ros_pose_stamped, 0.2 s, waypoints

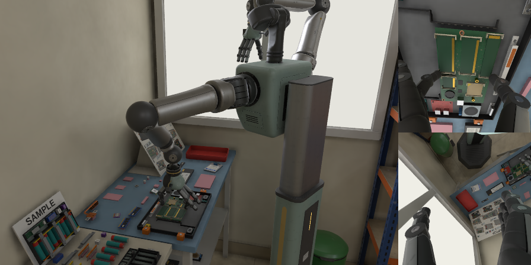R 292 -179 604, 0 0 -100, 0 100 0, 126, tips 0 -75 145, 23 74 147, 0 74 147, -23 74 147. L 269 354 33, 1 -1 -100, 87 50 0, 89, tips 0 56 145, 23 -101 131, 0 -51 147, -23 -102 129. Base. Camera -660 1139 790, 66 -67 -34, -71 -71 0
right_pose: {position: {x: 0.2919, y: -0.1787, z: 0.6039}, orientation: {x: 0.001, y: -1.000, z: -0.001, w: 0.000}}
right_gripper: {position: 0.1261}
right_thumb: {thumb_x: 0.0000, thumb_y: -0.0753, thumb_z: 0.1451}
right_index: {index_x: 0.0230, index_y: 0.0737, index_z: 0.1467}
right_middle: {middle_x: 0.0000, middle_y: 0.0736, middle_z: 0.1467}
right_ring: {ring_x: -0.0230, ring_y: 0.0736, ring_z: 0.1467}
left_pose: {position: {x: 0.2693, y: 0.3538, z: 0.0332}, orientation: {x: 0.501, y: 0.866, z: -0.003, w: 0.007}}
left_gripper: {position: 0.0891}
left_thumb: {thumb_x: 0.0000, thumb_y: 0.0556, thumb_z: 0.1451}
left_index: {index_x: 0.0230, index_y: -0.1006, index_z: 0.1310}
left_middle: {middle_x: 0.0000, middle_y: -0.0513, middle_z: 0.1470}
left_ring: {ring_x: -0.0230, ring_y: -0.1022, ring_z: 0.1290}
base: {forward: 0.0000, left: 0.0000, turn_left: 0.000}

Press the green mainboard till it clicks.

right_pose: {position: {x: 0.2918, y: -0.1788, z: 0.6039}, orientation: {x: 0.001, y: -1.000, z: -0.001, w: 0.001}}
left_pose: {position: {x: 0.2687, y: 0.3543, z: 0.0330}, orientation: {x: 0.500, y: 0.866, z: -0.003, w: 0.007}}
left_gripper: {position: 0.0736}
left_thumb: {thumb_x: 0.0000, thumb_y: 0.0496, thumb_z: 0.1451}
left_index: {index_x: 0.0230, index_y: -0.1025, index_z: 0.1293}
left_middle: {middle_x: 0.0000, middle_y: -0.0403, middle_z: 0.1420}
left_ring: {ring_x: -0.0230, ring_y: -0.1019, ring_z: 0.1290}
